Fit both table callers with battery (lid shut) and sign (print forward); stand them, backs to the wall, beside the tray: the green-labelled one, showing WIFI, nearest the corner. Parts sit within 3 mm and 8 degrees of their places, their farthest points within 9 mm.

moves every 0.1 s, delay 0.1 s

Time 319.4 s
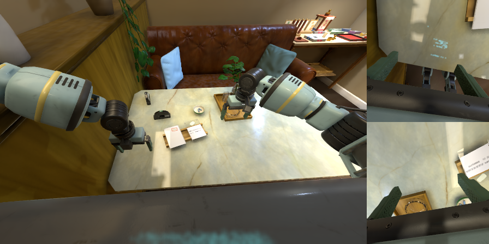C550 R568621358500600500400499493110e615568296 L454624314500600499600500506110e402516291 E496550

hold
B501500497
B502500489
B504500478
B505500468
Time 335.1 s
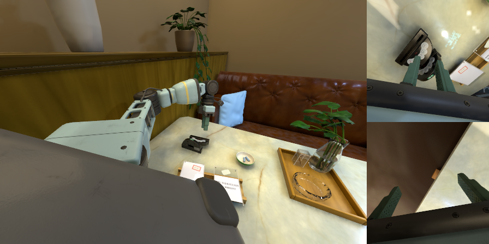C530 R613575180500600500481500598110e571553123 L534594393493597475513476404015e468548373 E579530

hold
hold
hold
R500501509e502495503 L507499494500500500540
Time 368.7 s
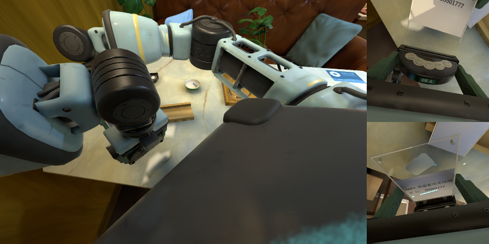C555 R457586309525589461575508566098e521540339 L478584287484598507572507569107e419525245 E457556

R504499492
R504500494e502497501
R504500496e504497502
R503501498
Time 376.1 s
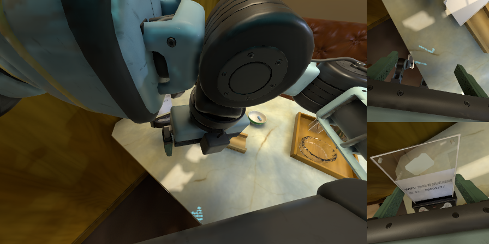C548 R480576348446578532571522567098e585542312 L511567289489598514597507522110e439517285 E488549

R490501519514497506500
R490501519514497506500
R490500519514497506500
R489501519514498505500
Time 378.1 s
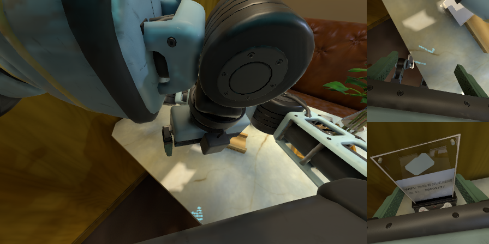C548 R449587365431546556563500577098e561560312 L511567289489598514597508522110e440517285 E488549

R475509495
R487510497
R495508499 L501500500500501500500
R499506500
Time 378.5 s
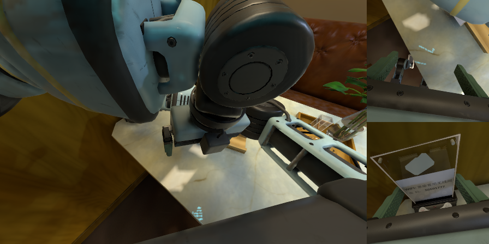C548 R441591363431545557564500577098e553562310 L511567289489598515597508521110e440517285 E488549

hold
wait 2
R499501499
R499499499
hold
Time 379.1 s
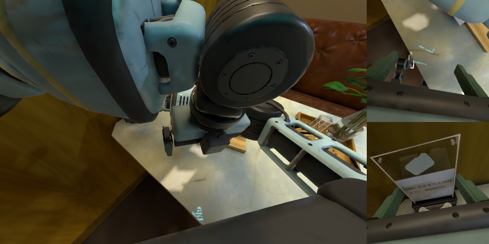C548 R441591363431545557564499577098e553562310 L511567289489598515598507521110e440517285 E488549

R500499499500500501512
hold
R500500500500500500500
hold
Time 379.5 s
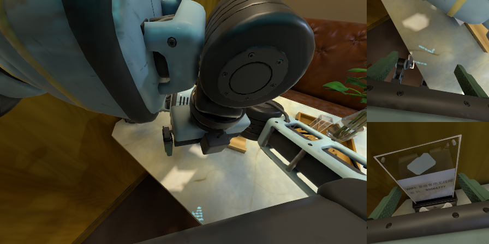C548 R441590363431545557564500577110e553562310 L511567289489598515598507521110e440517285 E488549

hold
hold
R501500499
R505499496
R511497492
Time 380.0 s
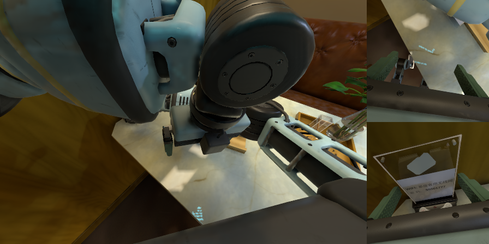C548 R441591363431545557563500577110e554562310 L511567289489598515598507521110e440517285 E488549

R520493484
R528488478
R533483474
R533479472
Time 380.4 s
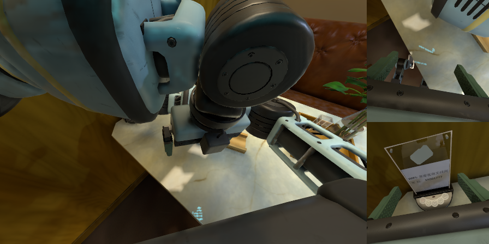C548 R451587355431545557564500577110e567562312 L511567289489598515598507521110e440517285 E488549

R527481477
R518486485
R509493493
R503498498
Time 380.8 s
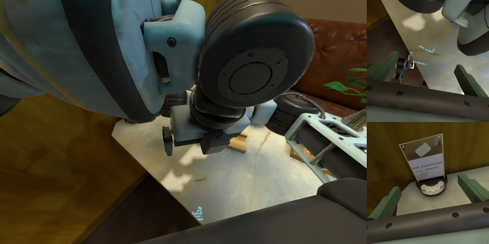C548 R461580347431545557563500577110e576560312 L511567289489598515598507521110e439517285 E488549

hold
hold
R505500503499502500500
R511499507497504499500
R521498515494508498500
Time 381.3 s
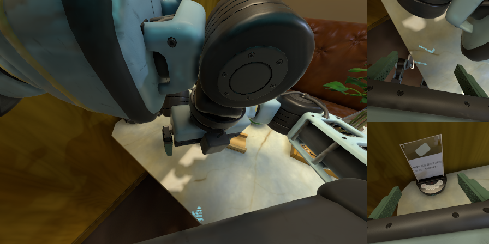C548 R463580347432546558565501576110e577559312 L511567289489598515598507521110e440517285 E488549

R530496521492512497500
R536496525491515497500
R538496526490516497500
R539496526491517497500
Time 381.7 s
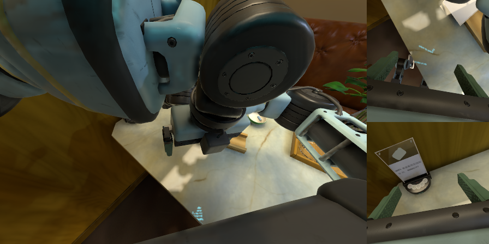C548 R476578356445556563578506562110e583555312 L511567289489598515598507521110e440517285 E488549

R538495525492517498500
R539496525492517498500
R539497524492517497500
R540501522493517497500
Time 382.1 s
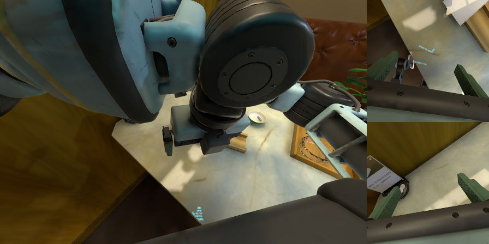C548 R492576367464565566591510540110e587551312 L511567289489598515598507521110e440517285 E488549

R539507519494517498500
R540513516495518498500e509498498
R541517514496518497500
R541518512496518497500
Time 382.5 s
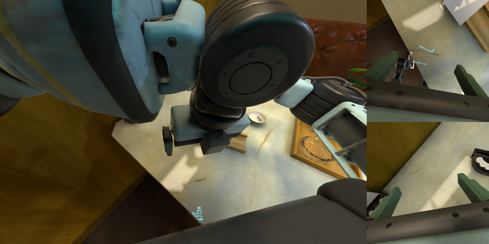C548 R510580375484572567599509514110e591550311 L511567289489598515598507521110e440517285 E488549

R541518512497518497500
R541518512497518497500
R540518512498518498500
R538518512499518498500
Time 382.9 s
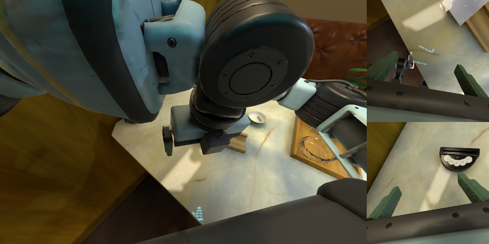C548 R527588381505576565599505487110e594553310 L511567289489598515598507521110e440517285 E488549

R535519513499517497500
R527520515499515497500
R518520515500512498500
R511517512500509498500
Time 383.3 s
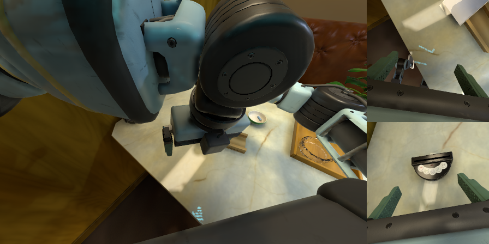C548 R541596387523576561593501464110e592556310 L511567289489598515598507521110e440517285 E488549

R506512509500506499500
hold
R500501501
hold
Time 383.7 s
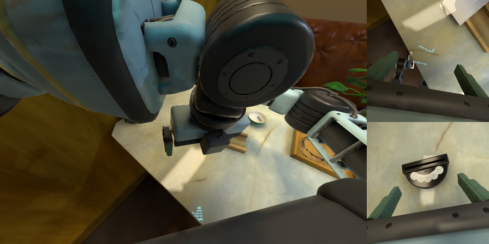C548 R543601390528576559590500457110e589557310 L511567289489598515598507521110e440517285 E488549

hold
R502507505
R503514509500499499500
R505521513
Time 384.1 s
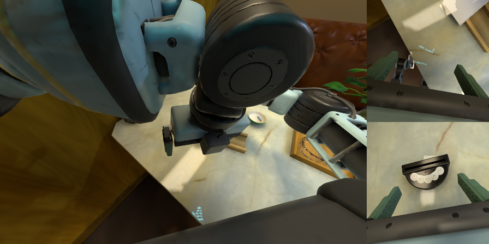C548 R544603392528576559591500458110e588559310 L511567289489598515598507521110e440517285 E488549

R506523515501499500500
R506520514
R505515512
R504510508
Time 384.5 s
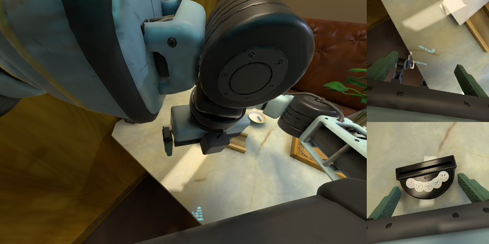C548 R546612398527575560591500458110e585562310 L511567289489598515598507521110e440517285 E488549

R502506505
hold
R500501501
hold
R500500500500500500460
R500499500500500500460
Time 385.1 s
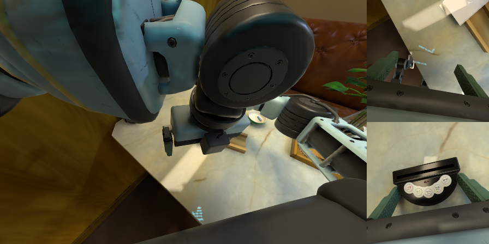C548 R547614399527575560591500459110e584563310 L511567289489598515598507521110e440517285 E488549

R500500500500500500460
R500500500500500500490
R500500500500500500490
R500500500500500500490
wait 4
R500492499498500501500
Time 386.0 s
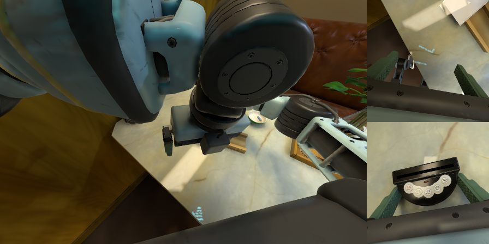C548 R547614399527575560591500459106e584563310 L511567289489598515598507521110e440517285 E488549

R499483498496500503500e502487503
R496472496493500505500
R492468492490500506500
R483474484487501507500
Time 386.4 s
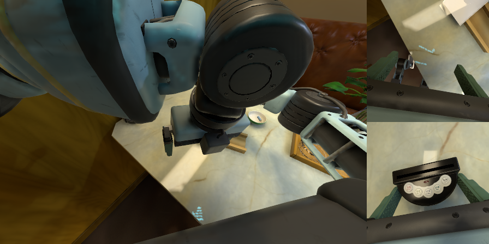C548 R545604397522582552591502458106e585557311 L511567289489598515598507521110e440517285 E488549

R474484476485501509500
R468491470484500509500
R467493469484500509500
R465494468484501509500
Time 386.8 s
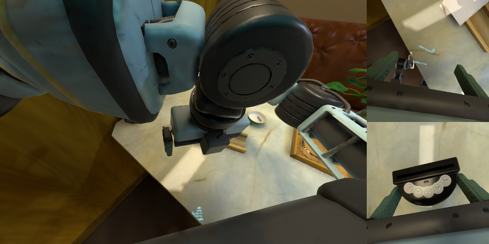C548 R533598385511594532590504457106e580554313 L511567289489598515598508521110e440517285 E488549

R465494467484501509500
R465494467484501509500
R466494468483501510500
R466494468483501509500e484498500
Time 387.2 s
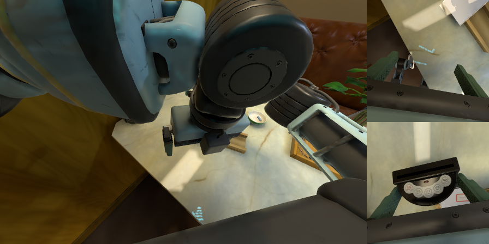C548 R518596371498600508589506455106e573554313 L511567289489598515598507521110e440517285 E488549

R466495467484501509500
R467497466484501509500
R468500465483501509500
R468502465483501508500
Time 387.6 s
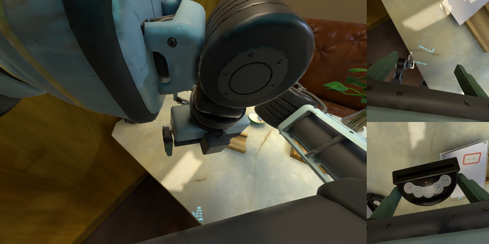C548 R503594357485597484587506452106e566556313 L511567289489598515598507521110e440517285 E488549

R468503464483500508500
R469502464483500508500
R469502465483501508500
R469502465483501508500
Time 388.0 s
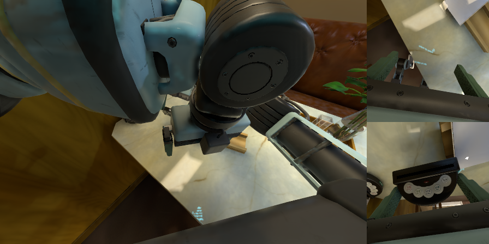C548 R490595341473588460586503450106e559562311 L511567289489598515598507521110e440517285 E488549

R469503465483500508500
R471504467484500508500e488516493
R474506470485501507500
R482513479488501506500
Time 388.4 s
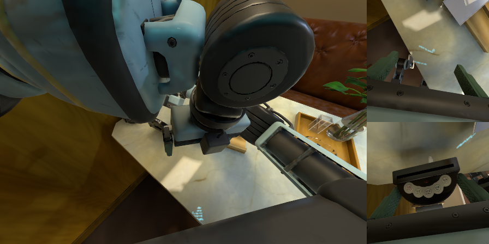C548 R477597327464572441586501449106e554569308 L511567289489598515598507521110e440517285 E488549

R490519488492500504500
R496519495495500502500
R499513499497500501500
R501507500
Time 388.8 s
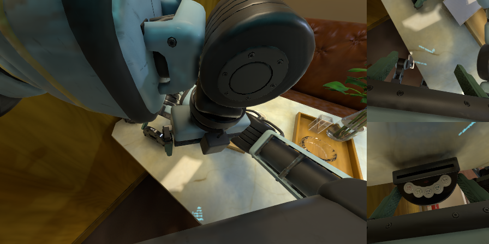C548 R475604324461565435586500448106e551574306 L511567289489598515598507521110e440517285 E488549

hold
hold
R500500501
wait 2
R499502500501500500500
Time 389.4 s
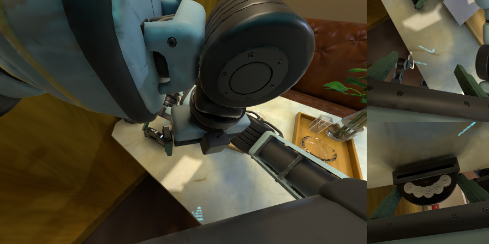C548 R475605324461565435586500448106e551574306 L511567289489598515598507521110e440517285 E488549

R499505500502500499500
R499507499502500499500
R499505499
R500503500
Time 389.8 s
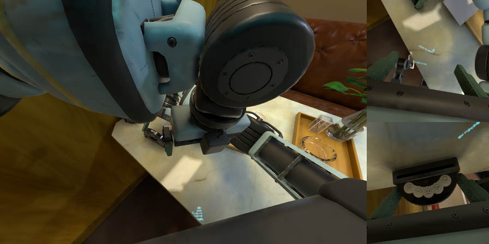C548 R474607323462567436586500448106e551575305 L511567289489598515598507521110e440517285 E488549

hold
hold
R500500500501500500510
hold
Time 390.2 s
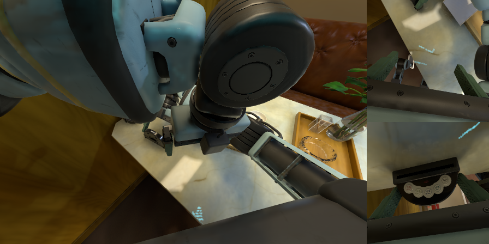C548 R474607324461567436586500448110e551575305 L511567289489598515598507521110e440517285 E488549

hold
R500499501
R501497503
R503493505
R507488510
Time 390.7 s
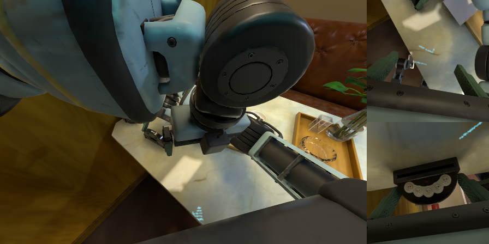C548 R475606324461567437586501448110e551574306 L511567289489598515598507521110e440517285 E488549

R511484515500500500460 L499500501
R518483518501499500460 L497501503500501500500
R527486517504498499460 L494503505499503500500
R536491515507498499460e530494507 L491505509498505500500
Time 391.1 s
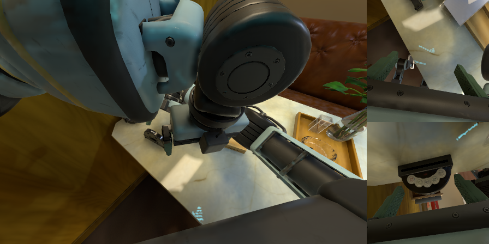C548 R481600331462568437586501449083e554569308 L510567290490598515598507520110e438518285 E488549

R543495512508497499460e541494507 L488506512498506500500
R547497510509496499460e545493506 L486506514498506500500
R548498509509495499467e545490504 L485507515498507500500
R549497509509495498500e543490501 L485507515498507500500
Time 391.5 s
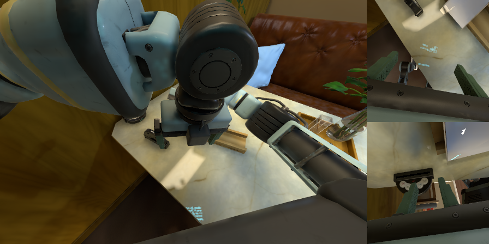C548 R499598336466576445589506454025e573566311 L505569295491599512599508511110e432522285 E488549

R549497510509495498500e541488499 L485507514498507500500
R548497510509495498500e540486496 L486506514498508500500
R548498510509495498500e537487495 L486506514498508500500
R549497510509495498500 L485506514499507500500
